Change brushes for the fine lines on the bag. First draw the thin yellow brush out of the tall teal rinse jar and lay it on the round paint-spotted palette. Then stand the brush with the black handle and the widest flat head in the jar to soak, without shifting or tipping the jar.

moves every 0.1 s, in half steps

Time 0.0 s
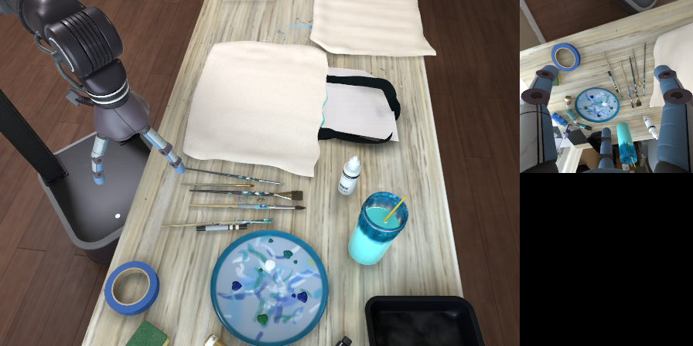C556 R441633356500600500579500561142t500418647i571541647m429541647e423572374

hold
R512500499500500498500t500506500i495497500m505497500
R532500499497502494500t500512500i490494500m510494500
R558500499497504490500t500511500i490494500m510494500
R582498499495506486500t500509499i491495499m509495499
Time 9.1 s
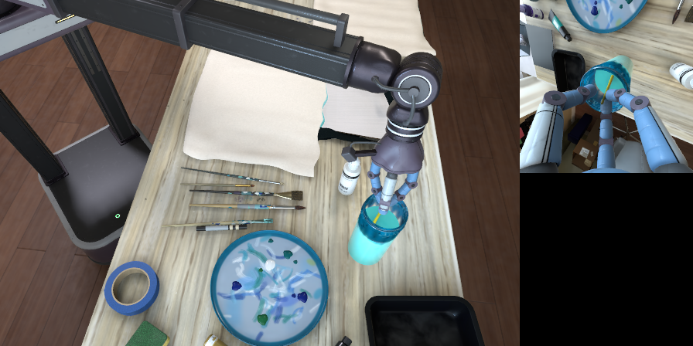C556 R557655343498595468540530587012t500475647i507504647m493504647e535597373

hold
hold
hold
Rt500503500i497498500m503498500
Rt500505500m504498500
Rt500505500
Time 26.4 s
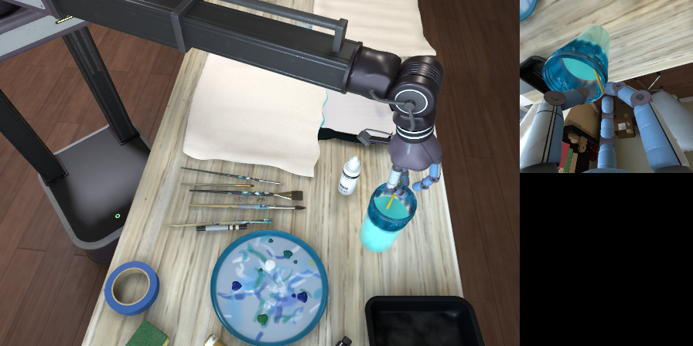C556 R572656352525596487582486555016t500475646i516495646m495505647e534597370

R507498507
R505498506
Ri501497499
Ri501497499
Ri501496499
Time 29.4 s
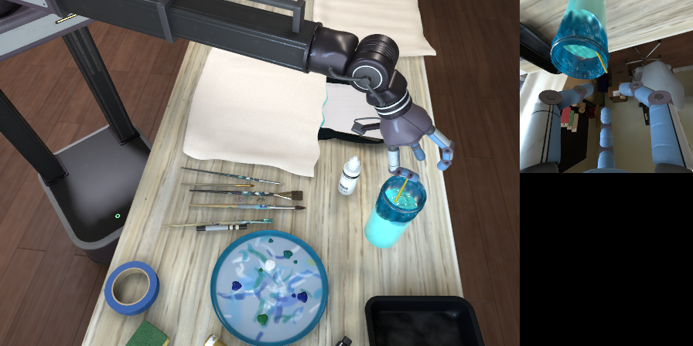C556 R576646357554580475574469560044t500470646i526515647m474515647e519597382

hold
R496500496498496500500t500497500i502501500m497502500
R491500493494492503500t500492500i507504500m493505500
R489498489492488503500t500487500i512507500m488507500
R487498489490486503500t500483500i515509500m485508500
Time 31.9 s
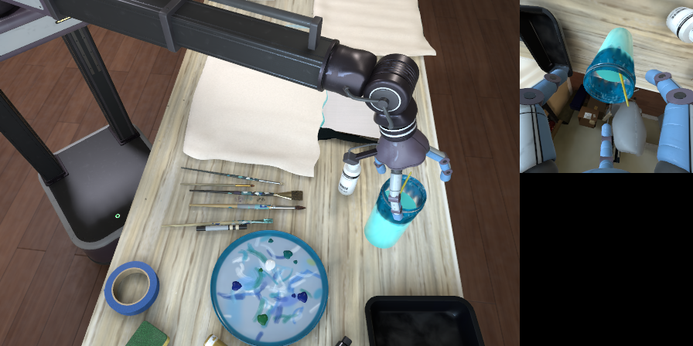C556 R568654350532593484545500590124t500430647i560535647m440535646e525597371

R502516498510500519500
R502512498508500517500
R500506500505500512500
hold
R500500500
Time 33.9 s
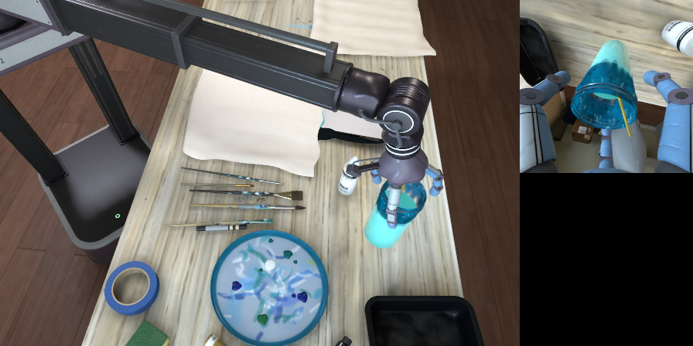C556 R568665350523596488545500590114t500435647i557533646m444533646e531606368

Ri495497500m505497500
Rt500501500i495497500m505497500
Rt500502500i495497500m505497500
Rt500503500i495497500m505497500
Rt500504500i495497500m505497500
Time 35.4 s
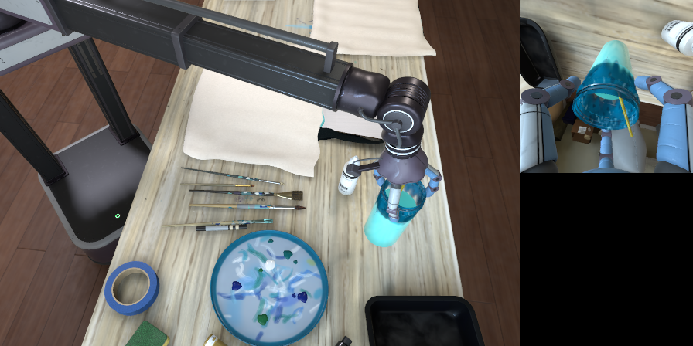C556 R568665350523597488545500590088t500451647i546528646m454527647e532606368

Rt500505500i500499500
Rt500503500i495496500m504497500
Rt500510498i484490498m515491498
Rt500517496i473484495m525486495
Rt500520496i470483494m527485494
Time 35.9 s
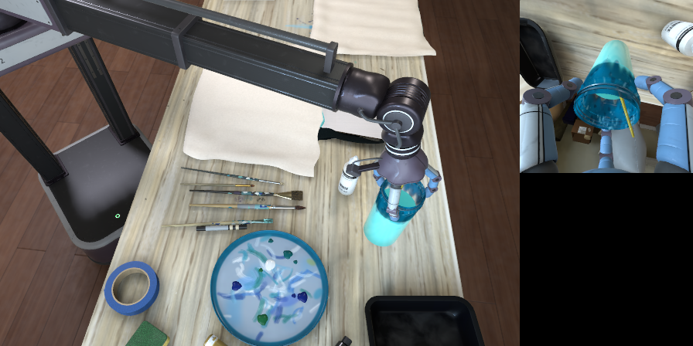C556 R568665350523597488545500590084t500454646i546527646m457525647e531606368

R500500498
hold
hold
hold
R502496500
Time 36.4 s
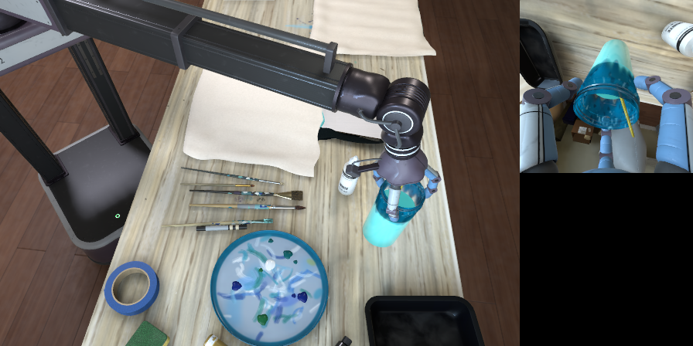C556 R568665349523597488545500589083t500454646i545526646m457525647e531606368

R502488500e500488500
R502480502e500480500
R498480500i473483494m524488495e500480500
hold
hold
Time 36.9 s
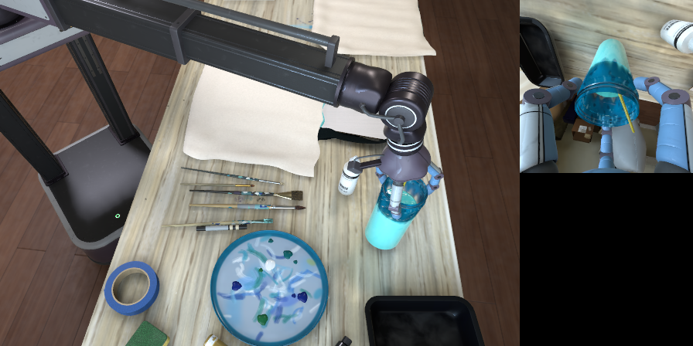C556 R568662350523597488545500590081t500453647i544527646m460524647e531603368

Rt500520496i474482494m521487495
R498498500
hold
hold
R496498498
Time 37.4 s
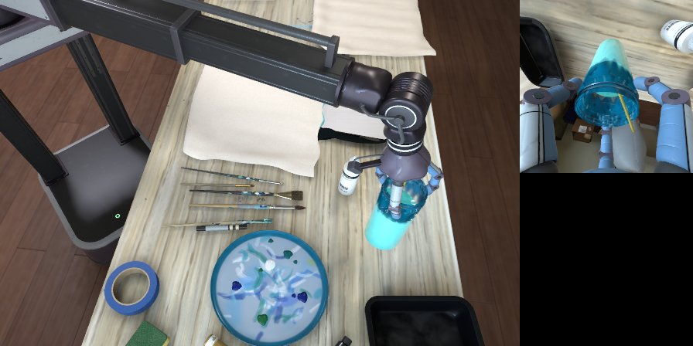C556 R568663349523597488545500590081t500453647i544527646m460524647e531603368

R492498495
R485498489
R481498486i475481494
R474492482
R472492478
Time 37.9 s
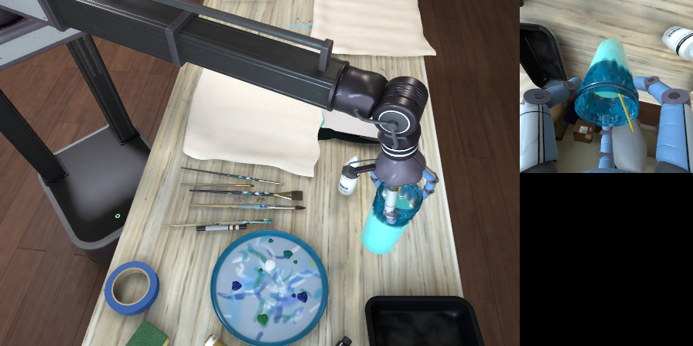C556 R565662346523597488545500590081t500453647i544526646m460524647e529603366

R470494477
R470498475
R472500476m520486495
R474498480
R481498486
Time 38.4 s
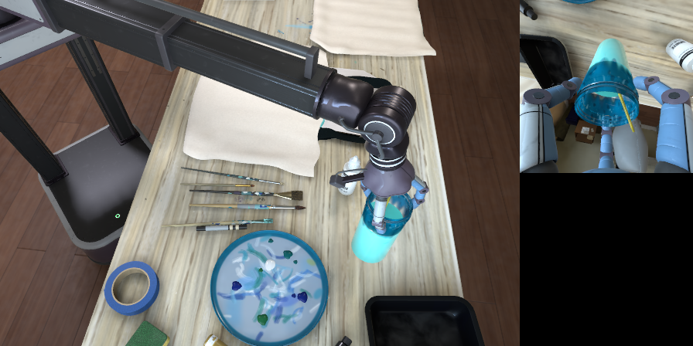C556 R559662341523597488545500590081t500453647i544526647m460524647e523602361

R485498491
R489498493
hold
Rt501521495i475481493m519486495
hold
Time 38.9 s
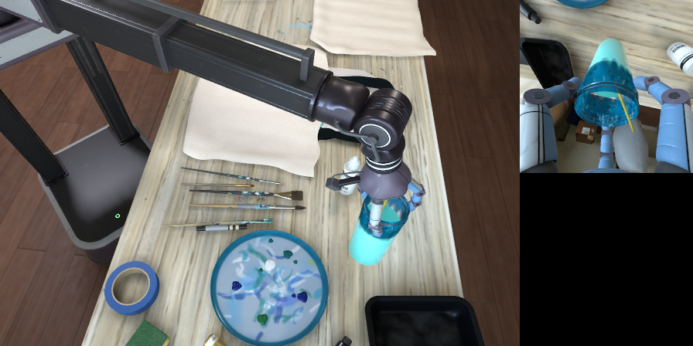C556 R557662340523597488545500590081t500453647i544526646m460524647e521602360

hold
hold
hold
R496500500
Rt501522495m518486495
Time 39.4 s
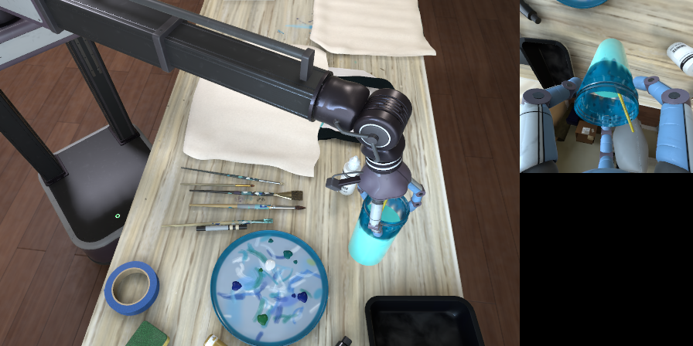C556 R557662340523597488545500590081t500453647i544526646m460524647e521602360

hold
hold
R498498498504500500500t501521496i475480494m518487496
R498498496508500499500
R499498494508500499500
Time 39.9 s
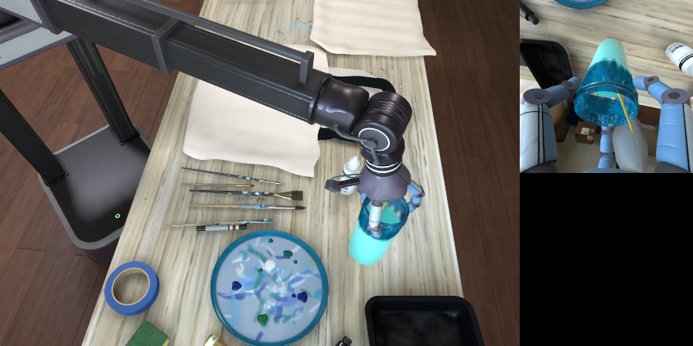C556 R557662340523597491545498589081t500452647i544525647m460523647e521602358

R500498496506500497500
R500498498504500498500t501522495m517487496
R498498500
hold
hold
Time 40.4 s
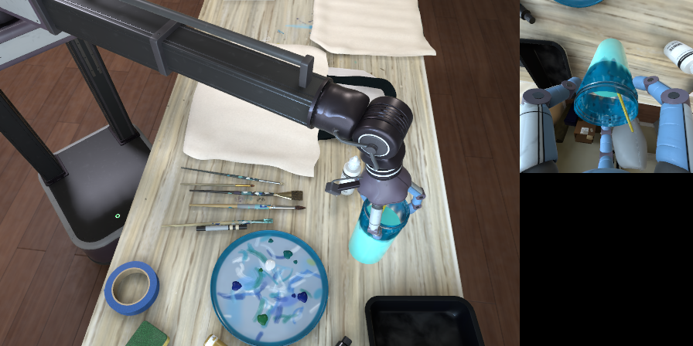C556 R557662339524597493545495589081t500452647i544525647m459523647e520602356

hold
Rt501521495i475480493m516487496
R498506500e498512500
R498516500e498522500
R498520500e498526500
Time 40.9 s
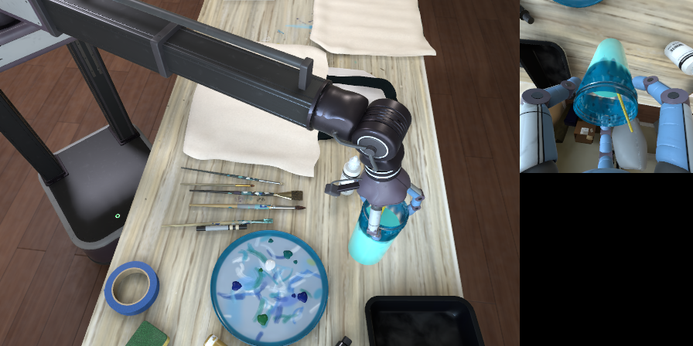C556 R557664339524597493545495589081t500452647i544525647m459522647e520603356

Re502518500
Rt501522496i476480493m515488497
hold
hold
hold
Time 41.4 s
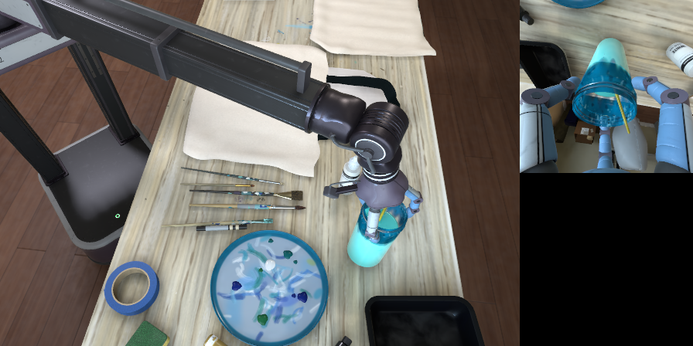C556 R557665339525597493545495589081t500451646i543524646m458521647e520605356

hold
Rt501523496i477480493m516491497
R500496500500500500500
hold
hold
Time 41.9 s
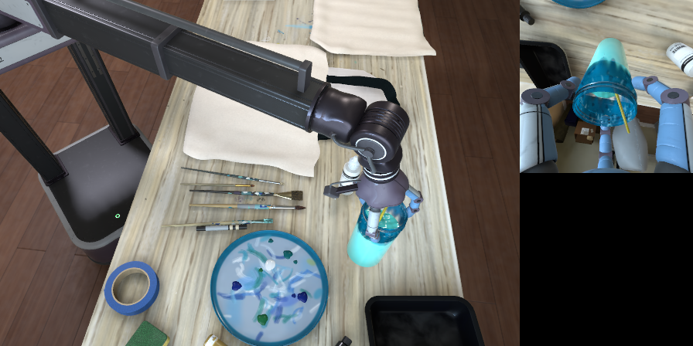C556 R557664339524597492545496589081t500451647i543524646m459522647e520605356

Rt501523495i478479493m515490497
R498498500
hold
R500502500t501518497i481485496m511492498
Rt500507499i493494499m504497499
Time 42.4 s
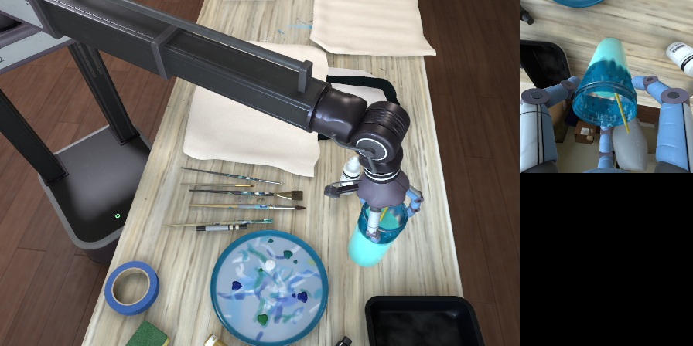C556 R557665339525597493545496589081t500451646i544524646m459522647e520605356

Rt500499500i500501500m499500500
Rt500499500i501501500m499501500
R500502502t500499500i501501500m499501500
Rt500499500i502501500m498502500
R500500502t500497500i504502500m495504500
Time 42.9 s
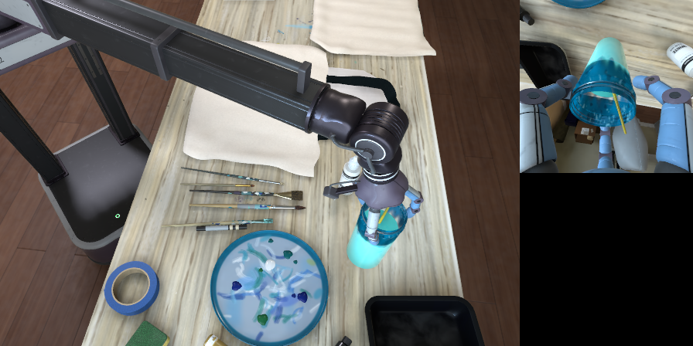C556 R557665339525597492545496589088t500445646i546525646m456523647e520605356

Rt500492500i509505500m490507500
Rt500486500i512508500m487509500
R500500500t500487500i509506500
Rt500493500
Rt500501500m498502500
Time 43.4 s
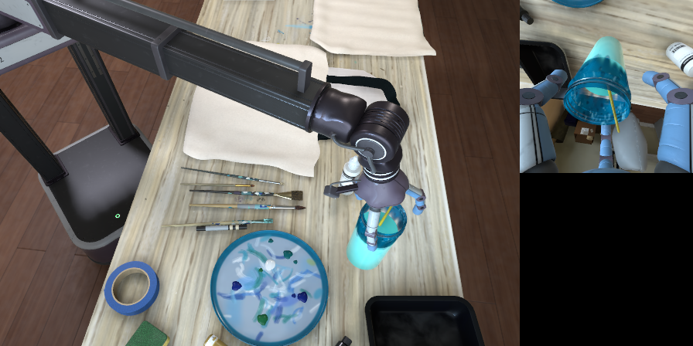C556 R557665339525597493545496589118t500430647i557533647m443532647e520605356

Rt500504500
R500500500
hold
hold
hold
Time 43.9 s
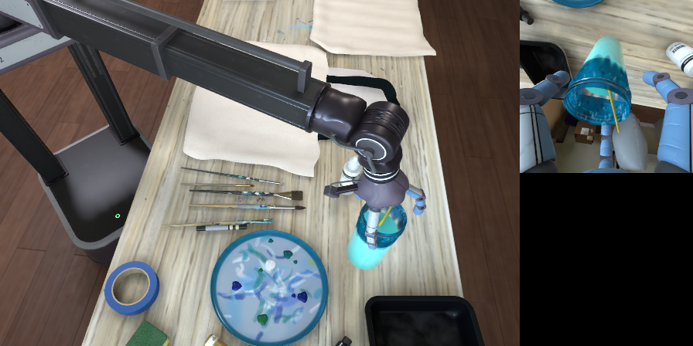C556 R557665339525597493545496589116t500434646i557533646m442533647e520605356

hold
R500496500
R500484500e500484500
R500466500e500468500
R500454500e500454498
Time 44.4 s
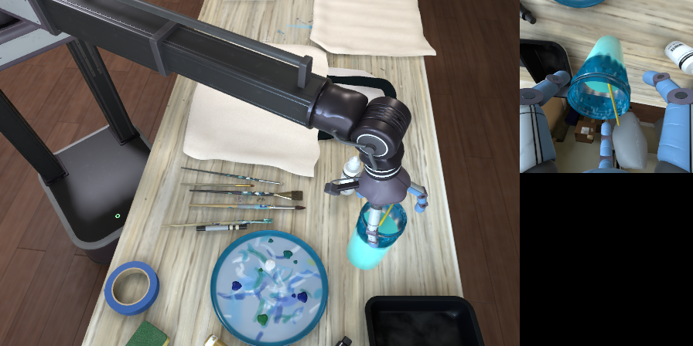C556 R557661339525597493545496589116t500434646i557533646m442533647e520603356

R500452500e500454498
R500466500e500466498
hold
hold
hold
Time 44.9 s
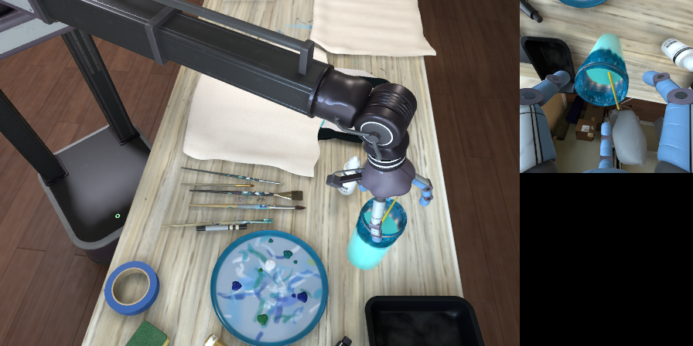C556 R557656339525597493545495589116t500434646i557533646m442533647e520596356

R498496500494498495500
R498490502485498489500
R499484506473496488500
R501480508463496491500
R503480510460496499500
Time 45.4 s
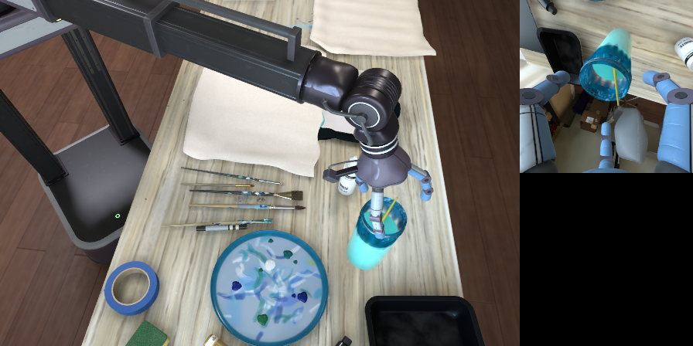C556 R557653339531592477542508590116t500434646i557533646m442533647e516596364

R507482513459496508500
R512484517461496515500
R516484521464496523500
R522490526470494529500
R529494532479492532500
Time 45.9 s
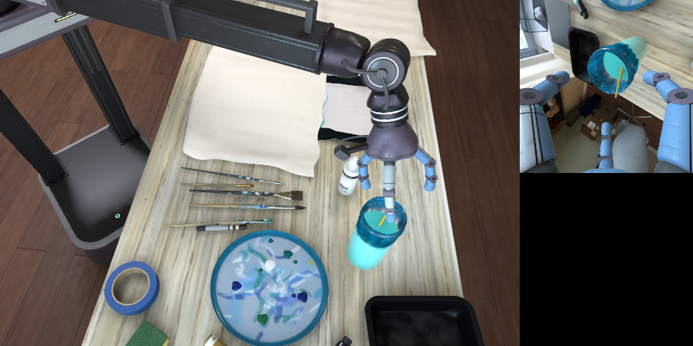C556 R560650343519587454535538586116t500434646i557533646m442533647e524596380

R529500532490492527500
R525502528498492518500
R513502515
hold
hold
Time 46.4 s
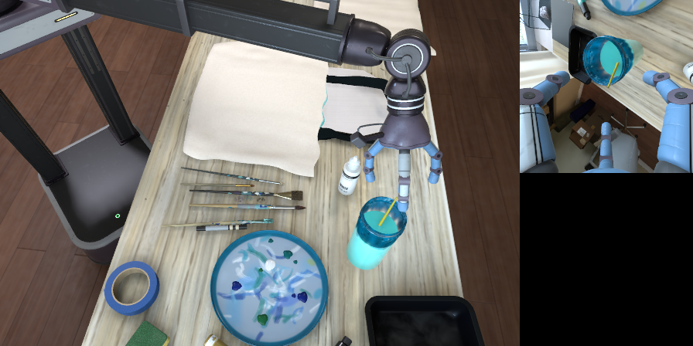C556 R564650347511587452527544586116t500434646i557533646m442533647e533596386

hold
Rt500509500i492496500m507496500
Rt500518502i487493501m512493501
Rt500518501i492495502m510495502
Rt500518500i495497503m505497503
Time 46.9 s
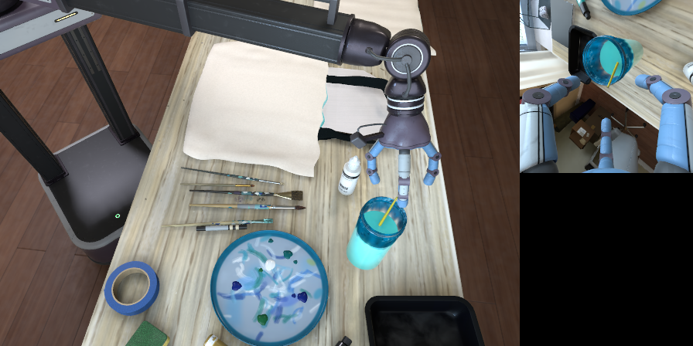C556 R564650347511587452527543586090t500451648i548527648m452528648e533596386

Rt500517499i495497503m505497503
Rt500515499m506497502
Rt500512500i493496502m508495502
Rt500511500i492496501m509495501
Ri492495501m509495501
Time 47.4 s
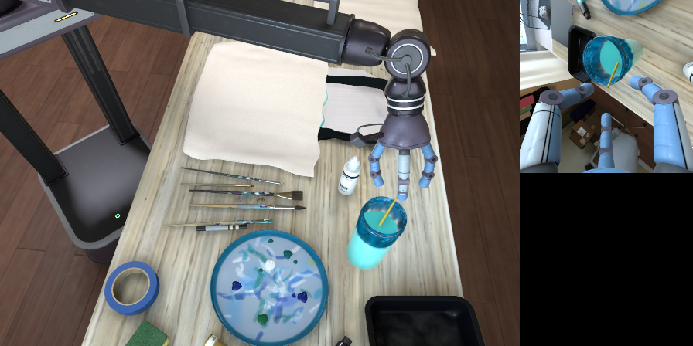C556 R564650347511587452527543586063t500472647i540523651m461522651e533596386

Ri491495500m509495500
Ri491495500m509495500
Ri491495500m509495500
Ri492495500m509495500
Ri492495500m509495499
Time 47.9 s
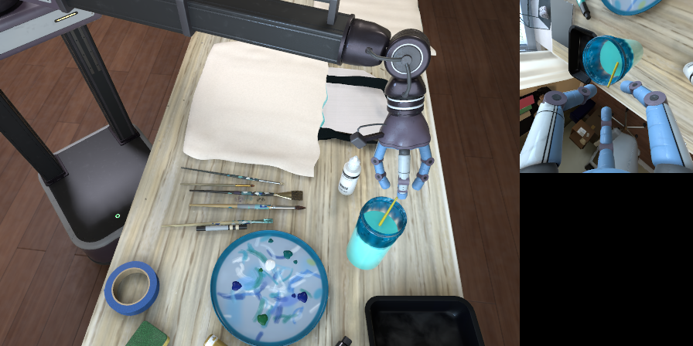C556 R564650347511587452527543586042t500475647i527516651m474515651e533596386

Ri491495499m510494498
Ri491495499m510494498
Ri491495498m509495498
Ri491495498m509495498
Ri491495497m509495497
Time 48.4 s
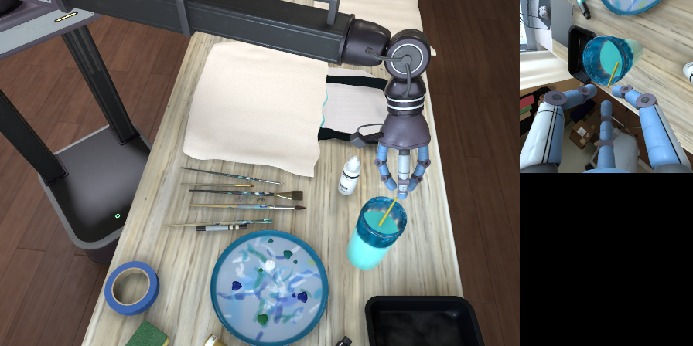C556 R564650347511587452527543586022t500475647i515508649m487507649e533596386

Ri491495497
hold
hold
R500506498506500501500
R498512496512500503500
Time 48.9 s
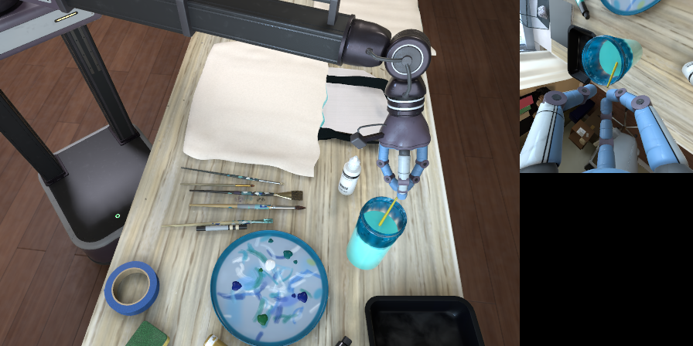C556 R564650347511588454527542587013t500475647i508504647m492505647e534596386

R497518494518500504500
R497518494521500506500
R497516494521500506500
R497514494516500505500
R498510496512500503500
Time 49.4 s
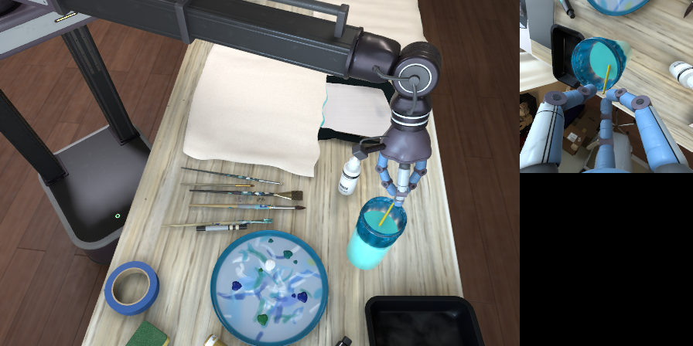C556 R563654346507594467525530592012t500475647i508504647m492505647e535596377

R498506498508500501500
R500502496
R497500492
R497500490
R497500490
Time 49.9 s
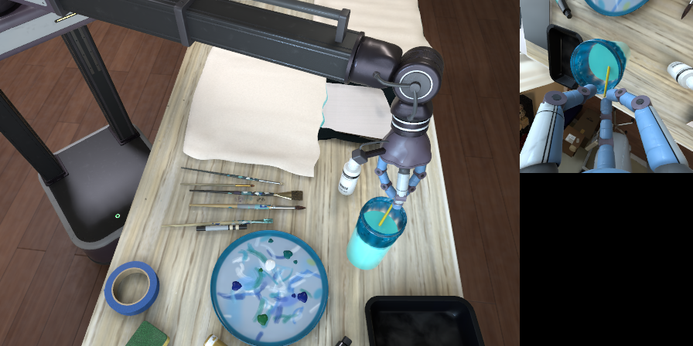C556 R563655345507595469525528593012t500475647i508504647m492505647e535596375

R497500490
R497500490
R495500488
R495500488
R495500492
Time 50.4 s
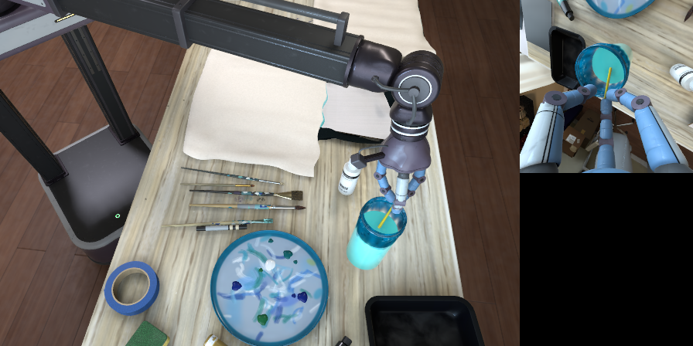C556 R562655343507595469525528593012t500475647i508504647m492505647e535596372

hold
hold
hold
hold
hold
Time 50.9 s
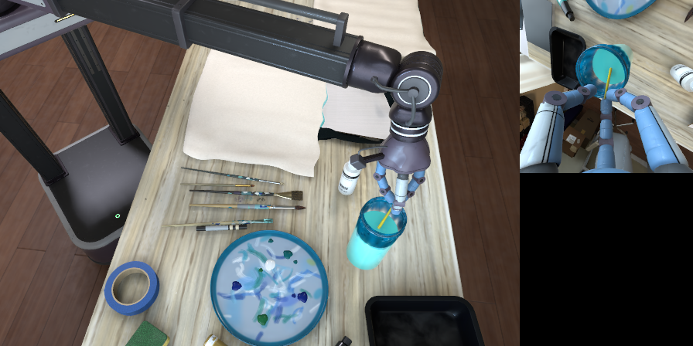C556 R562655343507595469525528593012t500475647i508504647m492505647e534596372

hold
hold
R495500494
R491500487
R485500483500506500500
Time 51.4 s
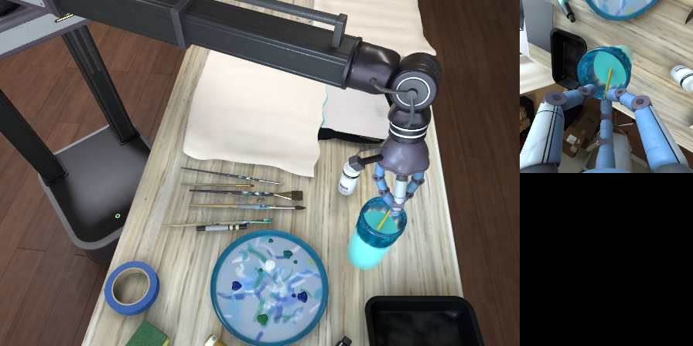C556 R561655341507595469525528593012t500475647i508504647m492505647e534596371

R483500485502514500500
R483500489502520502500
R483500489502522502500
R481500492502522502500
R479502492502522502500
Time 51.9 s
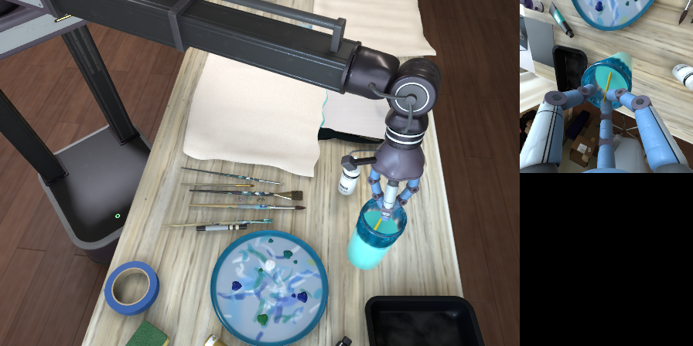C556 R556655339502595470539527588012t500475647i508504647m492505647e533596369

R484502495502520502500
R490502497502516502500
R496502498502510500500
hold
hold
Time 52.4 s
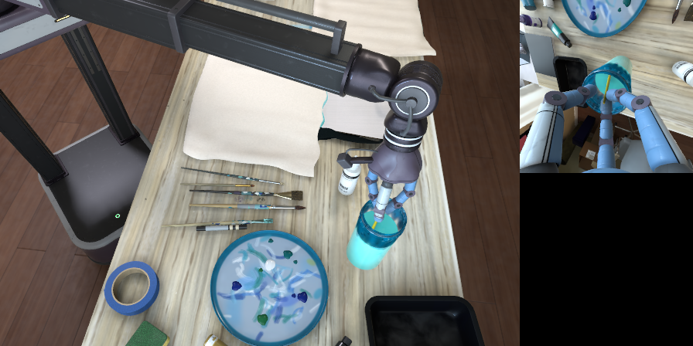C556 R555655339499596472547526584012t500475647i508504647m492505647e533596367

hold
Rt500509500
hold
Rt500510500
hold
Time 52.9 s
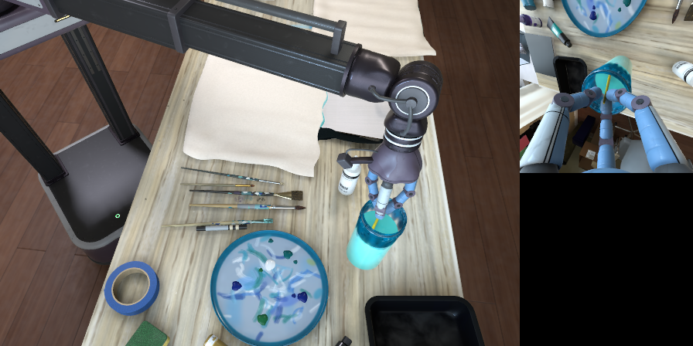C556 R555655339499596472547526585006t500485647i508504647m492505647e533596367

hold
hold
hold
hold
hold
